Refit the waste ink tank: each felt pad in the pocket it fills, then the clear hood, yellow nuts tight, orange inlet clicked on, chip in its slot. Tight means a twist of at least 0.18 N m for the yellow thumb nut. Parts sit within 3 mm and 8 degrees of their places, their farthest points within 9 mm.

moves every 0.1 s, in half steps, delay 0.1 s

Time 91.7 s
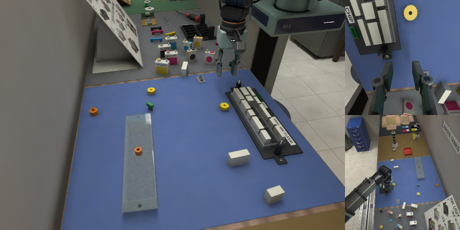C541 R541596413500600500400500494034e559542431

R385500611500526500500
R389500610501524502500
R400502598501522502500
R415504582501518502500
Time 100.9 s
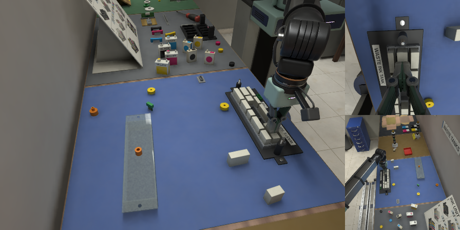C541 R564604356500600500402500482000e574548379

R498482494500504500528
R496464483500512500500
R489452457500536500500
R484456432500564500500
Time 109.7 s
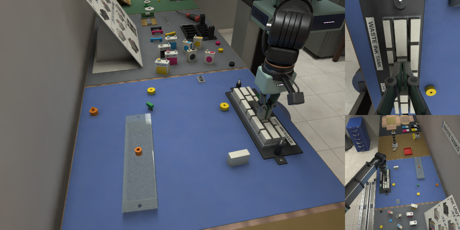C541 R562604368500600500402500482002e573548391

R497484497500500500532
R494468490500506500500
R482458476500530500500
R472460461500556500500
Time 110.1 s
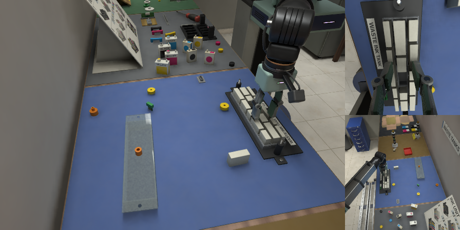C541 R562601368500600500401500484034e572547390

R462468449500576500500
R458480441500588500500
R454488437500592500500
R453494435500594500500
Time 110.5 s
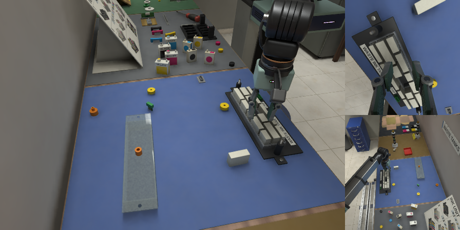C541 R556596360500600500403500524034e567542383

R453498435500594500500
R453500435500592500500
R454502437500592500500
R454502439500590500500
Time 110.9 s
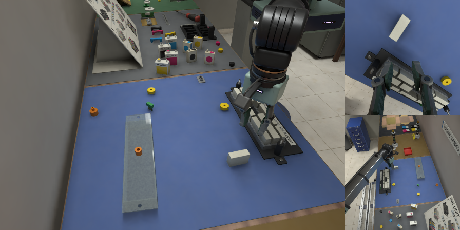C541 R549596351500600501423500564034e560541373

R459504446498582501500
R464506452498572501500
R475510464498554501500
R483510477500540500500
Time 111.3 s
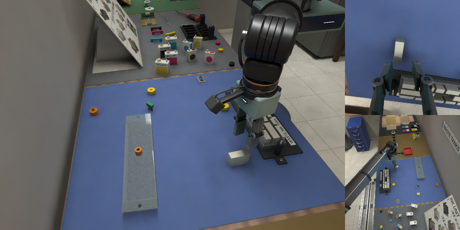C541 R542596341500600500464500593034e554541364

R492508488
hold
R499502498500504500500
hold
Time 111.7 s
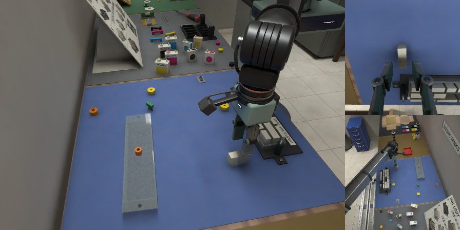C541 R540598338500600500477500597034e552543360

hold
hold
R500512500
R500526500
R500540500
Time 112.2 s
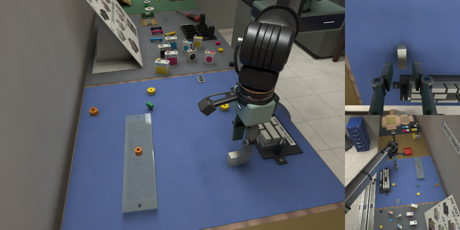C541 R540598339500600500477500597034e551543360

R500546500
R500540500
R500530500500500500478
R500518500
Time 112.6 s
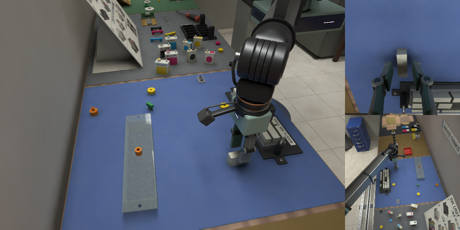C541 R540605338500600500477500597034e552549360

hold
hold
hold
hold
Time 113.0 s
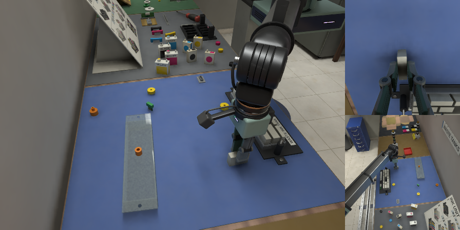C541 R540606339500600500477500597015e551551361

hold
R500502500500500500495
hold
hold
R500478500
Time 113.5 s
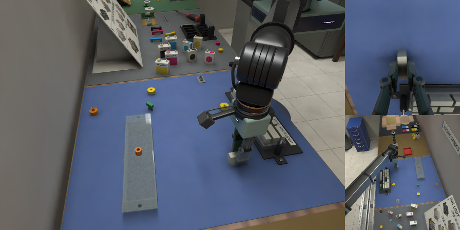C541 R540607339500600500477500597015e552551361

R501454502499498498500
R507424515499480498500
R517410533500460500500
R528422558500436500500
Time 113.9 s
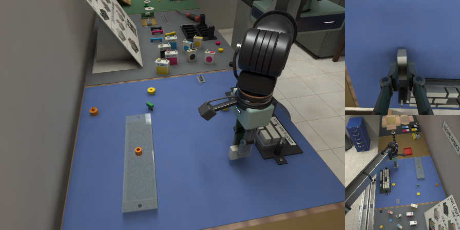C541 R541599340500600500472500596015e552546361

R536442577500418500500
R542468590500408500500
R546482595500404500500
R549492598500402500500
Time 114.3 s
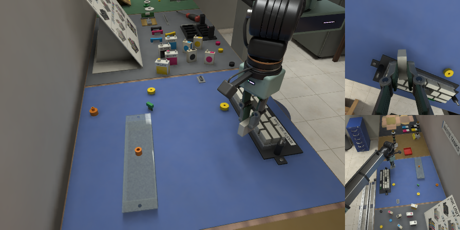C541 R546590351500600500434500575015e557536372

R549498600500402500500
R547502599500402500500
R546506597501404502500
R541512586501412502500
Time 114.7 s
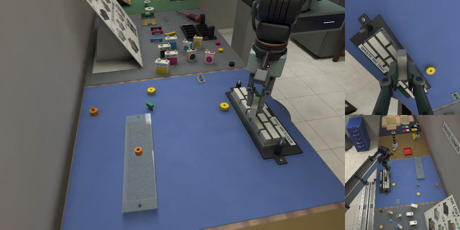C541 R554590367500600499405500531015e564536388

R535520572503424500500
R524524550502440499500
R515526530502456499500
R507520515500474500500
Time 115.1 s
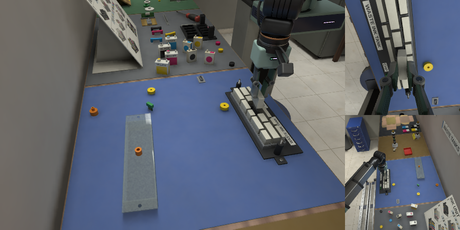C541 R559592378500600500400500490015e570538400

hold
hold
hold
hold
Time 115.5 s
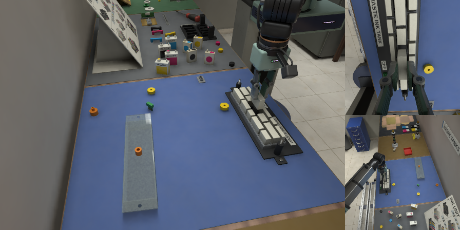C541 R560595379500600500402500482015e571540401

R500512500
R500524500
R500532500
R500534500
R500532500
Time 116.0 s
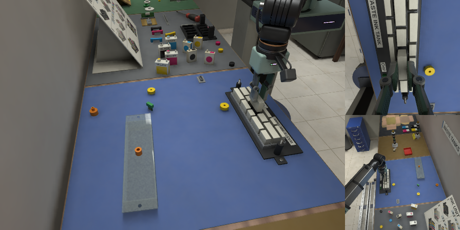C541 R560597379500600500402500482015e571543401

R500528500
R500522500
R500514500500500500511
hold
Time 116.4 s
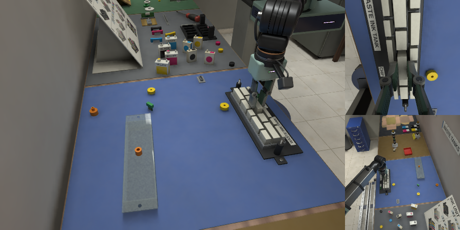C541 R560602379500600500402500482015e571547402

hold
R500502500
hold
hold
R500488500
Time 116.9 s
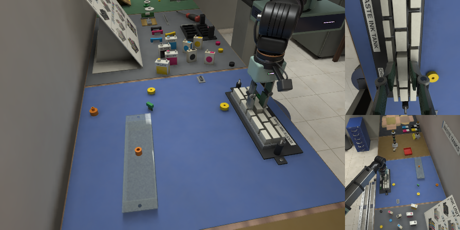C541 R560603379500600500402500482026e571548402

R500478500
R500476500
R500482500500500500481
R500492500
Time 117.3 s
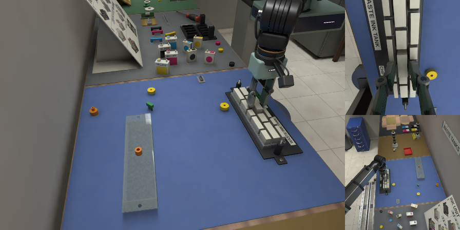C541 R560600379500600500402500482026e571546402

R500500500
R500506500
R500512500
R500518500
